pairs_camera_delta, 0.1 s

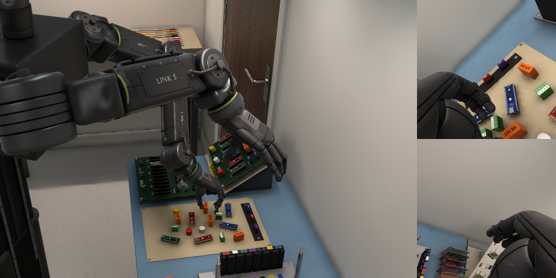R 80 48 892, -3 84 53, 97 16 -19, 81, tips 13 -10 103, 18 89 104, 3 90 105, -11 90 102, -24 88 86. L 2 196 1453, -3 84 54, -98 7 -17, 30, tips 13 -18 105, 20 -61 105, 5 -60 105, -8 -34 55, -18 -32 50. Base. Camera 1020, 3 -84 -54

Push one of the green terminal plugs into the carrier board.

R: position x=+0 y=+0 z=+0 rotation rx=+0.0 ry=+0.0 rz=-0.1 | L: position x=+33 y=+38 z=-39 rotation rx=+0.0 ry=+0.5 rz=-0.1 grip=+1 thumb thumb_x=+0 thumb_y=+0 thumb_z=-1 index index_x=+0 index_y=+0 index_z=+0 middle middle_x=+0 middle_y=+0 middle_z=+0 ring ring_x=+0 ring_y=+0 ring_z=+0 little little_x=-1 little_y=+0 little_z=-1 | base forward=+0 left=+0 turn_left=+0.0
